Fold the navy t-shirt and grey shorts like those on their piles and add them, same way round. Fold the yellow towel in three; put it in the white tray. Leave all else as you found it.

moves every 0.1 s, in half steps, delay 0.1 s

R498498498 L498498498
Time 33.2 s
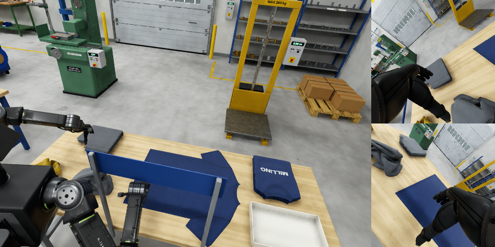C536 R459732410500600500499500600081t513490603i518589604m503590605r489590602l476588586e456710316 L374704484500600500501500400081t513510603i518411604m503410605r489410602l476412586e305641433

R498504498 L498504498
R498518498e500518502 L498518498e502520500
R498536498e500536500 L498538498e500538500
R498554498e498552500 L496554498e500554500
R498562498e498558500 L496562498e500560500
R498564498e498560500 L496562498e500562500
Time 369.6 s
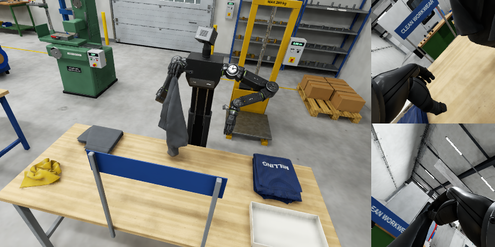C536 R494619525482542411492409459000t513538602i517549606m503547604r489543602l477544592e471688589 L586719537493599484536517592059t513497604i518425605m503425605r489424602l477422591e665663595

hold
hold
hold
hold
hold
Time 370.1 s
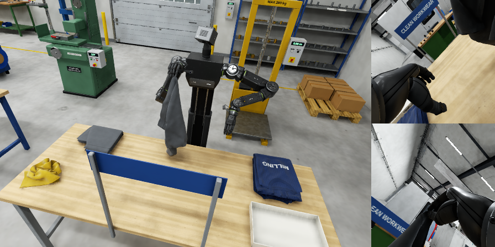C536 R494619525482542411492409459000t513538602i517549606m503547604r489543602l477544592e471688589 L586719537493599484536517592059t513497604i518425605m503425605r489424602l477422591e665663595

hold
hold
hold
hold
hold
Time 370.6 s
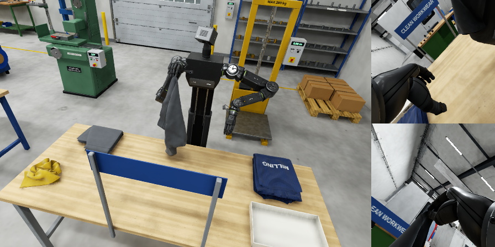C536 R494619525482542411492409459000t513538602i517549606m503547604r489543602l477544592e471688589 L586719537493599484536517592059t513497604i518425605m503425605r489424602l477422591e665663595

hold
hold
hold
hold
hold
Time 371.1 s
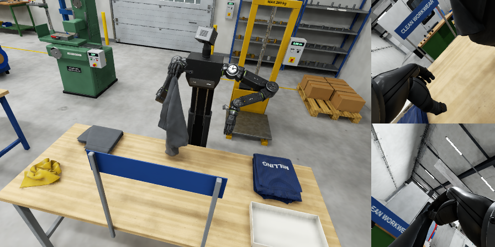C536 R494619525482542411492409459000t513538602i517549606m503547604r489543602l477544592e471688589 L586719537493599484536517592059t513497604i518425605m503425605r489424602l477422591e665663595

hold
hold
hold
hold
hold
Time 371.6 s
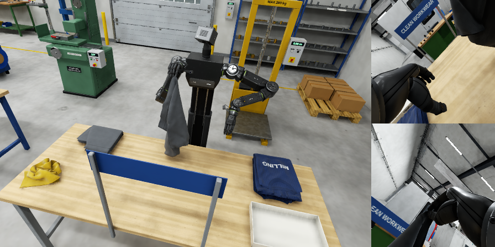C536 R494619525482542411492409459000t513538602i517549606m503547604r489543602l477544592e471688589 L586719537493599484536517592059t513497604i518425605m503425605r489424602l477422591e665663595

hold
hold
hold
hold
hold
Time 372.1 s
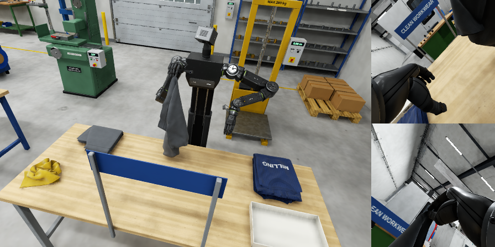C536 R494619525482542411492409459000t513538602i517549606m503547604r489543602l477544592e471688589 L586719537493599484536517592059t513497604i518425605m503425605r489424602l477422591e665663595

hold
B500501499
B502507498
B505516495
B507527491
